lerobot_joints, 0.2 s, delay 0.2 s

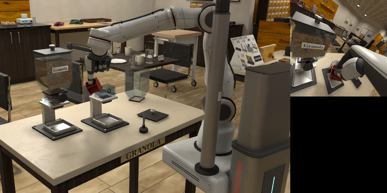R joints -59 4 103 -79 85 84, 494 364 1112, 28 1 -96, 85 -48 24, 0, tips 21 58 176, 23 77 178, 9 65 89, -15 60 79, -31 59 72. Torso joints 473. Camera -812 937 1506, 79 -53 -31, -55 -84 3
{"j1.pos": -59.3, "j2.pos": 4.3, "j3.pos": 103.1, "j4.pos": -78.8, "j5.pos": 84.9, "j6.pos": 84.1, "grip.pos": 0, "thumb_x.pos": 21.0, "thumb_y.pos": 57.9, "thumb_z.pos": 176.3, "index_x.pos": 23.2, "index_y.pos": 76.6, "index_z.pos": 177.9, "middle_x.pos": 9.5, "middle_y.pos": 64.5, "middle_z.pos": 89.1, "ring_x.pos": -14.5, "ring_y.pos": 60.2, "ring_z.pos": 79.4, "little_x.pos": -31.2, "little_y.pos": 59.0, "little_z.pos": 72.3, "t1.pos": 473.3}

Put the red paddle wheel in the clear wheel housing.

{"j1.pos": -52.0, "j2.pos": 1.8, "j3.pos": 101.6, "j4.pos": -73.5, "j5.pos": 86.8, "j6.pos": 99.6, "grip.pos": 0, "thumb_x.pos": 23.1, "thumb_y.pos": 71.2, "thumb_z.pos": 171.5, "index_x.pos": 25.6, "index_y.pos": 63.6, "index_z.pos": 173.1, "middle_x.pos": 9.4, "middle_y.pos": 64.5, "middle_z.pos": 89.1, "ring_x.pos": -14.8, "ring_y.pos": 60.6, "ring_z.pos": 79.0, "little_x.pos": -30.5, "little_y.pos": 58.9, "little_z.pos": 72.2, "t1.pos": 473.3}
